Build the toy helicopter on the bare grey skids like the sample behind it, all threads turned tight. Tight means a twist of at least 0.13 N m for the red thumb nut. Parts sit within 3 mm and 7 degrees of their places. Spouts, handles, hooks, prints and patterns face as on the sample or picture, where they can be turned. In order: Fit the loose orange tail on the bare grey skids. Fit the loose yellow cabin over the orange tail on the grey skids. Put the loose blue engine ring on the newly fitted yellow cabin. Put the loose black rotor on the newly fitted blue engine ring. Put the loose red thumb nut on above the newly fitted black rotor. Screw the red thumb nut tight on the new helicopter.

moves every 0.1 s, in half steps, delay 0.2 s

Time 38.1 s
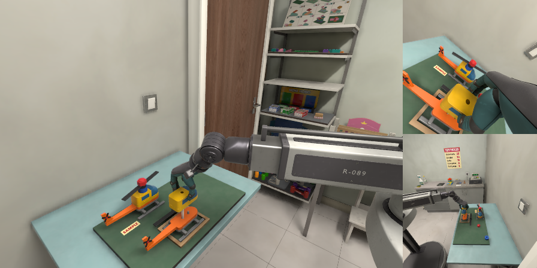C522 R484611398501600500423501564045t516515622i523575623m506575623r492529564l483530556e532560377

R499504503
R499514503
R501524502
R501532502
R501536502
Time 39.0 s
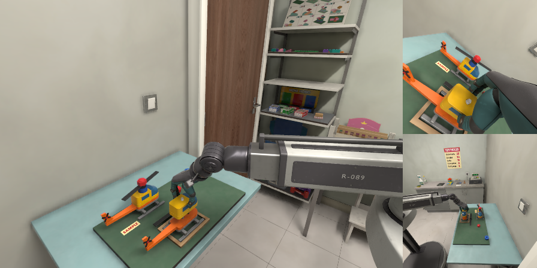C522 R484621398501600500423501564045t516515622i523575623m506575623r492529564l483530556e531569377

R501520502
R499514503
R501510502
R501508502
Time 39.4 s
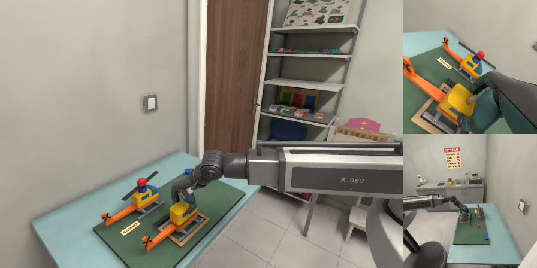C522 R484626398501600500423501564045t516515622i523575623m506575623r492529564l483530556e531572377

R501506502
hold
hold
R499500503t500516497i500492499m500492498
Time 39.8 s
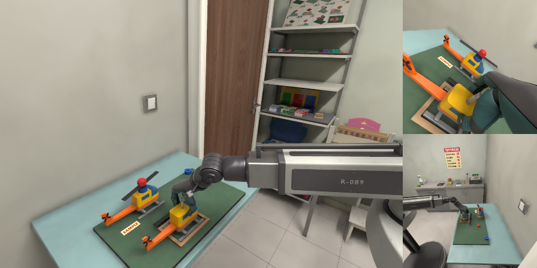C522 R484627398501600500423501564045t516515622i523575623m506575623r492529564l483530556e531574377

Rt500506500i500497500m500497500r500500499
Rt500499500i500501500m500501500r500500501l501500500
Rr499500500l499500500
Ri500501500m500501500r500500499l499500500
R501498502t500499500i500501500m500501500r500500499l500500501
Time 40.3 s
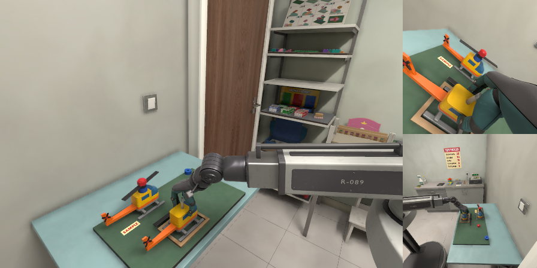C522 R484627398501600500423501564048t515513622i524577623m506577623r492529565l483530556e531574377

R501492502t500497500i500503500m500503500l501500500
R499484504t500493500i500508500m500509500r500500503l500500502
R499466515i500508500r499501506l500500505
R498452532500498500500t500498500l500501511
R498450562500496500500r499501508l500501510
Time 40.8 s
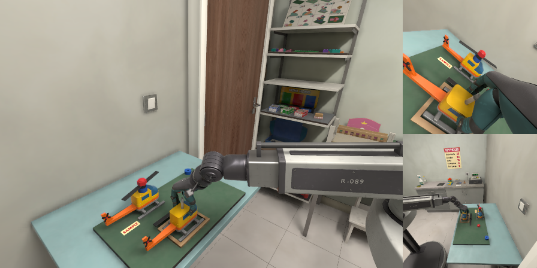C522 R484625398501600500423501564058t515509622i524582623m506583623r492529566l483530557e531570378

R499460589500494500500t500502500r500501507l500501504
R497476609500494500500l500500504
R497490615500494500500r500501503l500501502
R497498620500494500500l500501505
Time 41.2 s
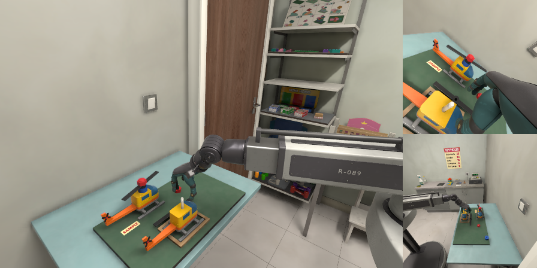C522 R484615412501600500421501561062t515508622i524585623m506586623r492530576l482531566e531563393

R497500620500492500500
R497500620502492499500
R498502617503494501500l500501501
R498512617503494501500
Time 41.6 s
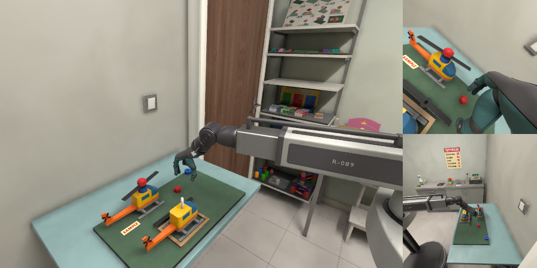C522 R483615438501600499418502557062t515509622i524585623m506586623r492531578l482532570e528563416

R499524619500494500500
R498546617500494500500
R497564613503494501500
R498572604503494501500
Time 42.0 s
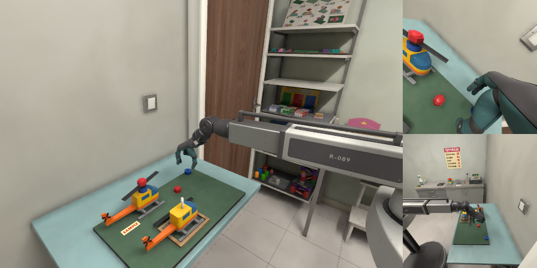C522 R483618463501600499415502552062t515509622i524585623m506586623r491531578l482532570e527568439

R498566587500494500500
R499546558
R500524530
R501508510
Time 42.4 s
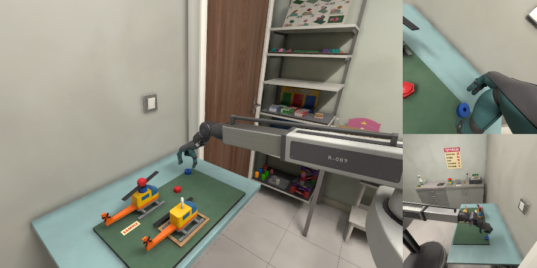C522 R482632483501600499412501548062t515509622i524585623m506586623r491531578l482532570e525579457

hold
hold
hold
hold
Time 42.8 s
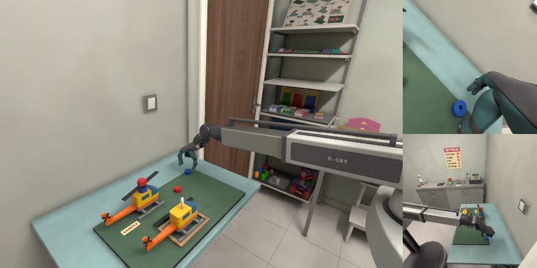C522 R482634485501600500412501548062t515509622i524585623m506586623r491531578l482532570e525580458

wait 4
R500504500t500504500i500497500m500496500
R500510500501498502500t500505500i500495500m500495500
R500518500m500495500
R500524500t500503500
R500526500t500501500i499500500m500499499
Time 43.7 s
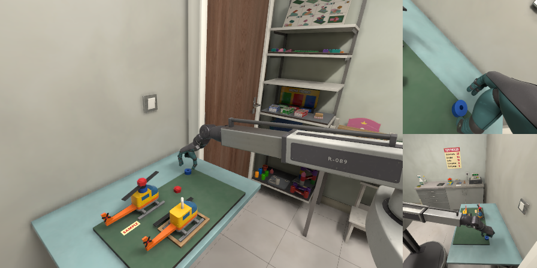C522 R482636485500600500412500548055t515512622i524582623m506583623r491531578l482532570e526582458

R500524500t500503499i500497500m500496499r500500499
R501520502t499498500i500499500m500499500
R501514502t499500500m500499500
R500508500i500501500m500501500
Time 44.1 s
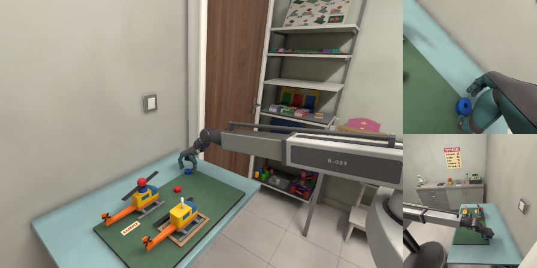C522 R482641485500600500412500548049t516515622i523580623m506579623r491531578l482532570e526587458

R500506500t500501500m500501500
hold
hold
hold
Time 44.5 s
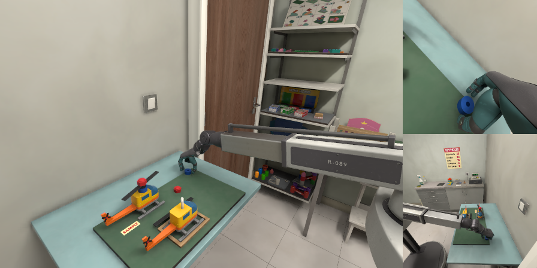C522 R482643485500600500412500548050t515514622i524580623m506580623r492532578l482532570e526588458

Rt500503500i500497500m500496500
Rt500505500i500495500m500495500
Rm500495500
Ri500495500m500495500
Ri500495500m500495500
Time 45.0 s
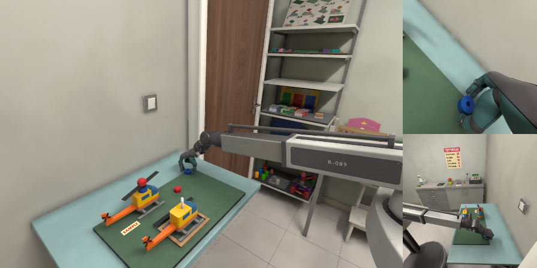C522 R482643485500600500412500548042t515518622i524576623m506576623r492532578l482532570e526588458

Rt500501500i500495500m500495500
Rt500504500i500494500m500495500
Rt500505500i500495500m500495500
Rt500505500i500494500m500495500
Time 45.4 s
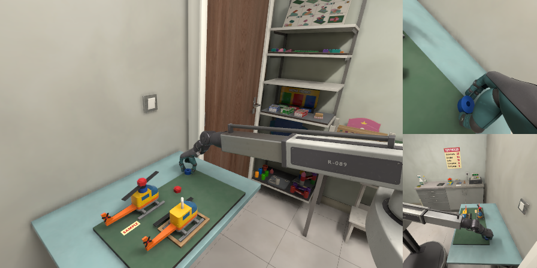C522 R482643485500600500412500548035t515520622i524570623m506570623r492532578l482532570e526588458

Rt500500499i500494500m500500499
Rt500506499i500498500m500497499
Rt501514497i499495499m500494498r500499497l501499498
Rt502521494i499493498m500491497r500499496l501499496
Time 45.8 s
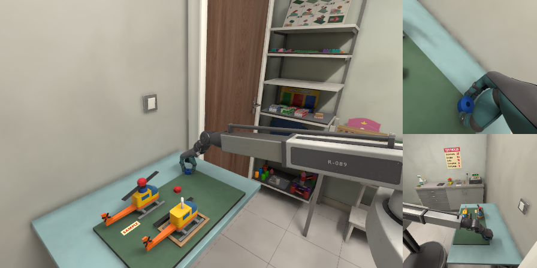C522 R482643485500600500412500548032t515520622i524566623m506568623r492532578l482532570e526588458

Rt502519495i499492498r500499496l502499496
R499498498t502520495i499490498m499489497r500499496l502499496
R499492492r500499496l501499496
R499478473500502500500t502520494m499489496r500499496l501499496
